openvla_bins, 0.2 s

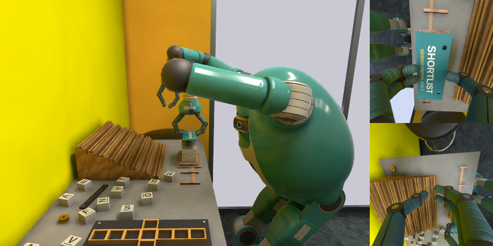R -82 -88 1220, -16 96 24, 99 15 5, 11, tips 0 -15 145, 12 13 146, -12 14 146. L 21 49 1061, 1 97 22, -100 1 -1, 48, tips 0 34 131, 12 -31 132, -12 -31 132. Base. Camera 414, -1 -97 -24

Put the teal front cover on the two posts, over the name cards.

128 128 128 128 128 128 23 128 128 128 128 128 128 128 128 128 128 131 130 128 127 128 66 128 128 128 128 128 128 128 128 128 128 128 128
